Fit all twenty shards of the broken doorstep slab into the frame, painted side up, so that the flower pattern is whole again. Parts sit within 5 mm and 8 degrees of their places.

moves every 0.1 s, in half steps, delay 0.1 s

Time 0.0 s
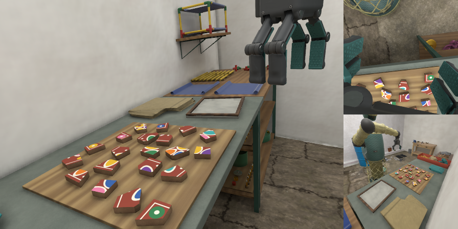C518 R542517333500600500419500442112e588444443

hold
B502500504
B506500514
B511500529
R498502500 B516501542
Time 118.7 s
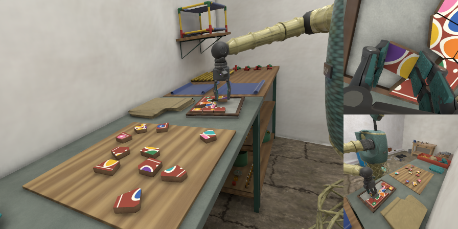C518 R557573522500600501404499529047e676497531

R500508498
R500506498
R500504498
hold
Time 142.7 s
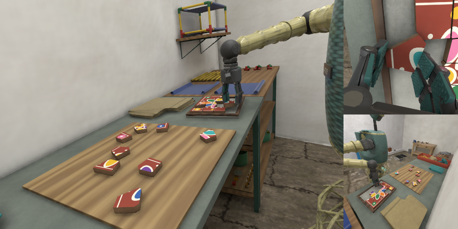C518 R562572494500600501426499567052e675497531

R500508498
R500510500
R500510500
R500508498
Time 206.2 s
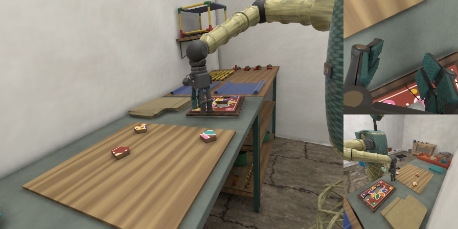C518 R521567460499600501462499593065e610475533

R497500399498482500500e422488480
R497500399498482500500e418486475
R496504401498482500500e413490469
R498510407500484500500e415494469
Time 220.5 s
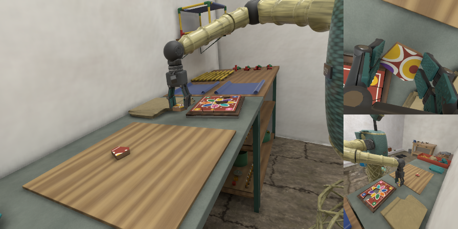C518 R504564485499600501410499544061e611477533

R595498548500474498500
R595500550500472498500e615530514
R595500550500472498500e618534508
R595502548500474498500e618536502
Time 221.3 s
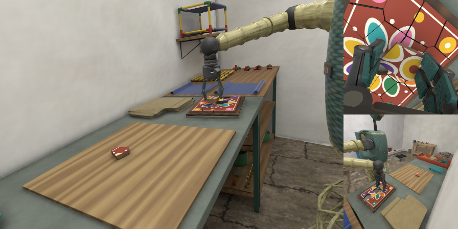C518 R543566505499600501400499507061e656489535

R550514525500486498500
R534510518500490498500
R519506510500494500500
R508502503
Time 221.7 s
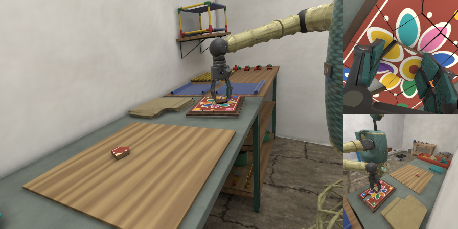C518 R554569510499600500400499497061e671495532

hold
R500498500502500498500
hold
R500498498500500500500
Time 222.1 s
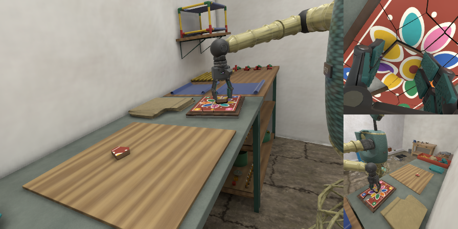C518 R554569510500600501400500497061e671495532

hold
R500500500
R498504500
R498508500
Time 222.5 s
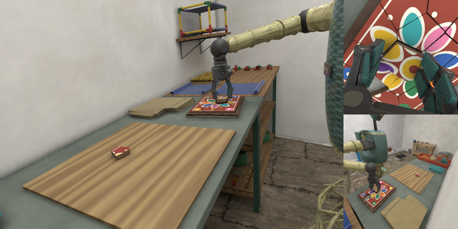C518 R554570511500600501400500497061e671495532

R500510498
R500510498
R500508498
R500508498
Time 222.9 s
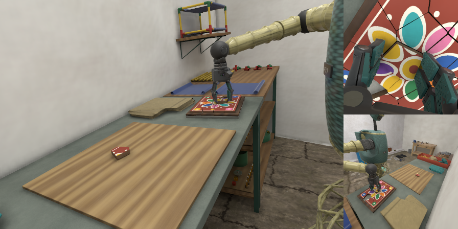C518 R554572511500600501400500497061e670495532

R500510498
R500508498
R500504500
hold
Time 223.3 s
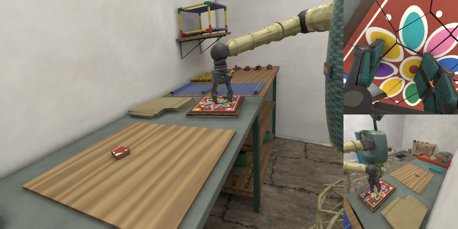C518 R554574511500600501400500497061e670495532

hold
hold
R498500498500500500510
R498500498500500500505
R500500498
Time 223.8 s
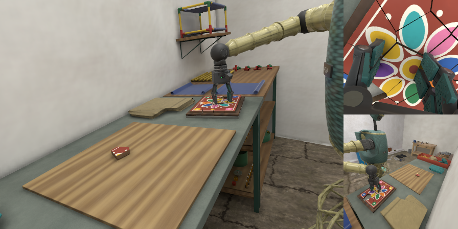C518 R554574511500600501400500497065e670495532

hold
hold
hold
R498492498
R496484496
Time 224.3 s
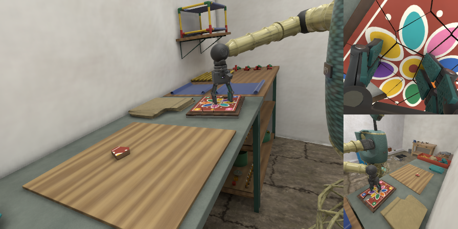C518 R554574511500600501400500497067e670495532

R487474489500498500500
R476468477500496498500
R458472461502494498500
R441480448500492500500
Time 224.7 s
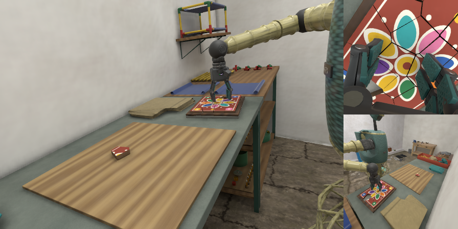C518 R550568507500600501400500495067e663491534

R430490438500490500500
R423498434500490500500
R421500429500490500500e387468506
R421498429500488502500e389476500
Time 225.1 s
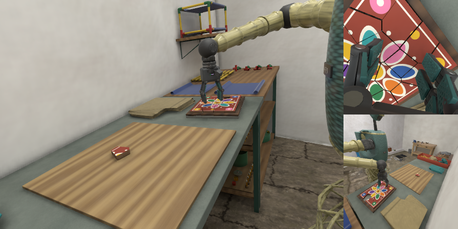C518 R536567495500600501401501488067e646485536

R423498430498488502500e390476494
R421498429498490502500e390478490
R421500429500490500500
R421500429500488500500
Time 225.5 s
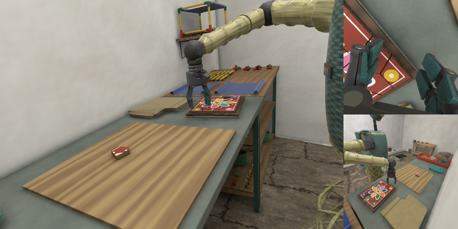C518 R519566480500600501402500480067e621479535

R421500429500488502500
R421500429498490502500
R421498431498490502500
R423498432500488502500e403496462
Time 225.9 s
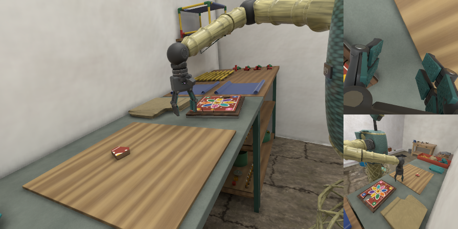C518 R499567462500600500404500471067e590474527

R423500430500488502500e404502458
R421500429500490500500e404502454
R421498431500490500500
R421500429500488502500
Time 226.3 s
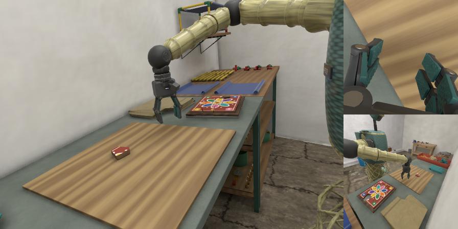C518 R484567449501600501407501464067e573474519

R423500432500488502500
R423500432500490502500
R421502431500490502500
R421504431500488502500
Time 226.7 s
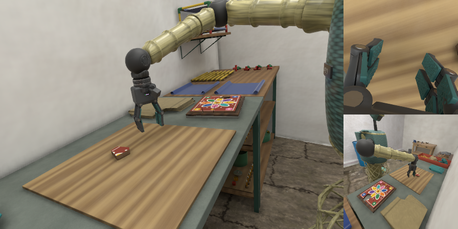C518 R466567433501600501410501456067e554474506

R426508436500490502500
R436512443498492502500e442522444
R447514452498492502500e454528455
R458514463500494502500e464522462
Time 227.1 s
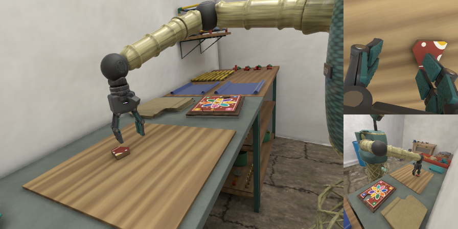C518 R450569419501600500414501449067e538478492

R472510477502496502500e477510473
R485508486e488504485
R494504495
R498500500
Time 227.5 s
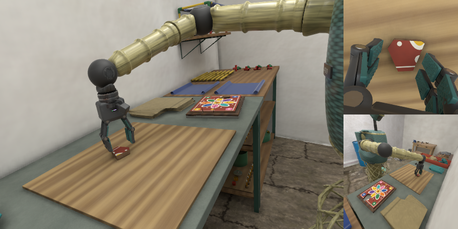C518 R443571413500600500416500446067e532481486

hold
hold
R500502500
R500506500
R500514500
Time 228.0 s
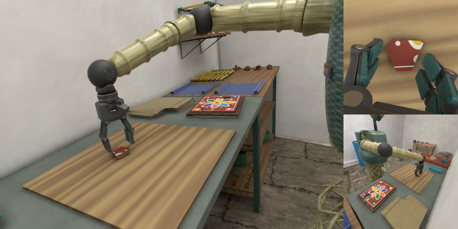C518 R443572413500600500416500446067e532481485

R500516500
R500514500
R500508500
hold
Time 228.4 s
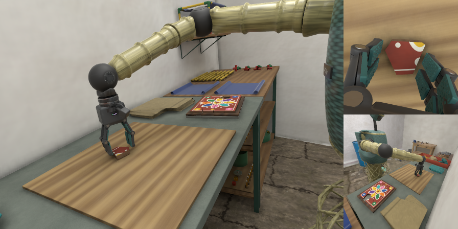C518 R443574413500600500416500446067e532482485

R500500498
hold
hold
R500500500500500500478
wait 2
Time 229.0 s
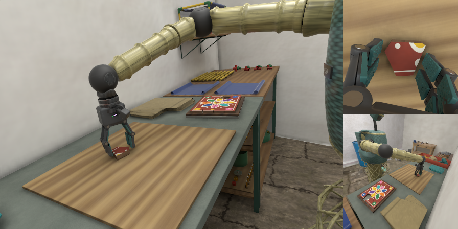C518 R443575413500600500416500446063e532483485

hold
hold
hold
R502490500
R502478500
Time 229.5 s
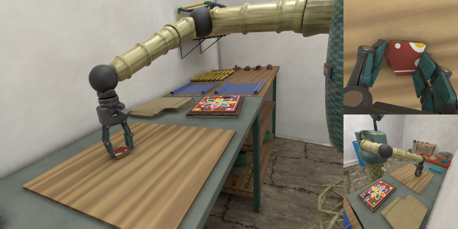C518 R443575413500600500416500446055e532483485

R507460507500502500500
R516450516500504500500
R533458532500510500500
R549472547500516498500
